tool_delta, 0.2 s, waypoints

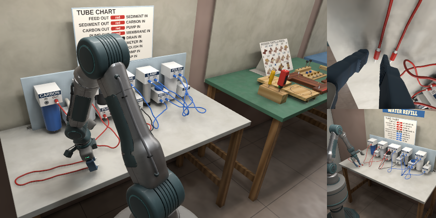R -277 757 857, 5 94 34, -38 -30 88, 32. Base. Camera 796, 3 49 87, 100 -6 0

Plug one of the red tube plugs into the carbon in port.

R502500501500500500500 B500500500
